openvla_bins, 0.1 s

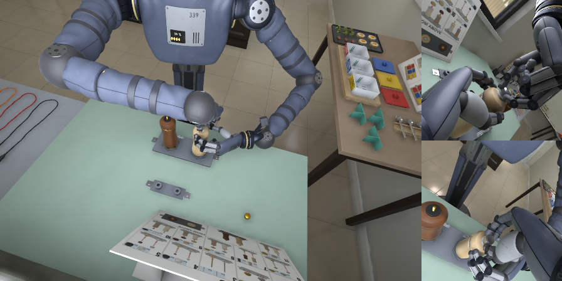R -29 -49 664, -10 55 83, 28 -78 56, 11, tips 15 33 123, 24 60 124, 6 59 125, -9 40 61, -21 39 55. L -29 -28 692, -87 -45 21, 49 -70 52, 46, tips 15 -15 124, 24 -76 125, 6 -77 125, -10 -43 56, -22 -42 51. Base. Camera 711, 9 -55 -83

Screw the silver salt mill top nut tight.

128 128 128 124 151 163 0 128 128 128 128 128 128 128 128 128 128 128 128 129 129 127 128 128 128 128 128 128 84 128 128 128 128 128 128 128 128 128 128 128 128 128 128 128 128 128 128
